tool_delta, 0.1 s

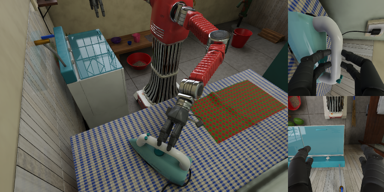R -294 353 1049, 0 100 0, 43 0 -90, 126, tips 18 -74 147, 18 74 147, -18 74 147, -18 -74 147. L 72 537 250, -45 47 -76, -28 -88 -38, 21, tips 18 18 145, 18 -19 145, -18 -19 145, -18 18 145. Camera 670, -1 74 68, 100 1 0

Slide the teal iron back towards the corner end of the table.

R500501500500500500500 L504510522500507496486t500469482i500545469m500543472r500456471
